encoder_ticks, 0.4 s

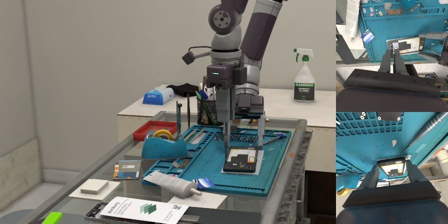R joints -20 43 58 60 76 37 -148, 401 75 29, -8 60 -80, -99 -15 -1, 74. L joints 2 25 33 100 0 22 165, 415 204 135, 0 0 -100, -23 -97 0, 14. Torso joints 925. Base. Camera 121 1414 486, 33 -91 -26, -94 -33 -3
1820,2538,2704,2727,2910,2472,365,74,2075,2330,2428,3181,2047,2300,3921,14,925,0,0,2048

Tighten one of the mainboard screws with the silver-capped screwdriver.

1820,2541,2702,2726,2908,2472,369,68,2077,2333,2430,3181,2050,2297,3919,0,925,0,0,2048
